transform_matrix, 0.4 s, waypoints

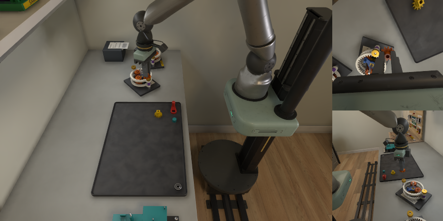R 525 0 137, 0 0 -100, 42 91 0, 13. Base. Camera 441 762 662, 0 -71 -71, -100 0 1
matrix: -0.907 0.421 0.004 0.525 0.421 0.907 0.002 0.000 -0.003 0.003 -1.000 0.137; gripper: 0.013
base: 0.000 0.000 0.000

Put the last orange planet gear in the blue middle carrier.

matrix: -0.900 0.435 0.003 0.535 0.435 0.900 -0.005 -0.087 -0.005 -0.004 -1.000 0.133; gripper: 0.006
